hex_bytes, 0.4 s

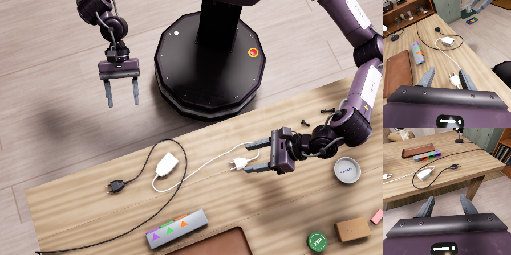R -151 1158 419, 10 55 -83, -99 0 -11, 64. L 206 1119 246, -78 62 -7, 13 28 95, 60. Camera 1236, 4 96 28, 100 -4 0

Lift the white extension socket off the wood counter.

9385DFA44571729A086BA8A17868F95E587DA5B743
